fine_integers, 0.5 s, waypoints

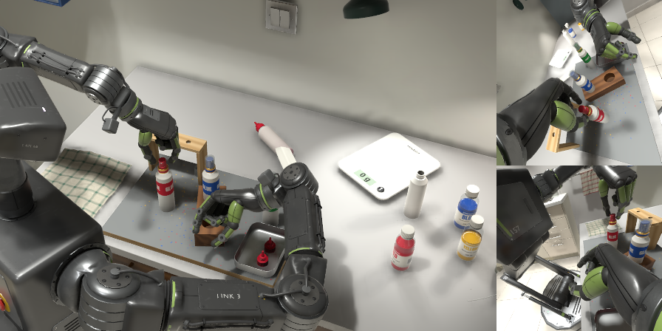R 342 -118 120, -78 0 -63, -4 100 5, 23, tips 16 20 124, 15 74 126, 6 43 74, -10 40 66, -21 39 59. L 401 86 168, 0 0 -100, -74 67 0, 14, tips 15 -26 124, 15 -67 125, 6 -43 74, -10 -40 66, -21 -39 60. Base. Camera -291 -846 1187, 53 51 -67, 69 -72 0
34240,-11838,11972,657,-22531,-313,2334,1559,2026,12411,1510,7374,12556,624,4345,7423,-953,4032,6555,-2135,3890,5948,40061,8598,16800,-12776,28654,7,1413,1523,-2632,12444,1520,-6749,12506,628,-4342,7416,-978,-4025,6619,-2141,-3910,5962,0,0,0

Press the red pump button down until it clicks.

34231,-11820,11968,656,-22530,-309,2323,1558,1977,12414,1506,7379,12553,620,4358,7447,-958,3959,6486,-2086,3893,5897,40073,8522,16805,-12772,28651,3,184,1529,-3465,12442,1536,-6003,12517,620,-4341,7490,-980,-4027,6630,-2110,-3907,6041,1,-3,0
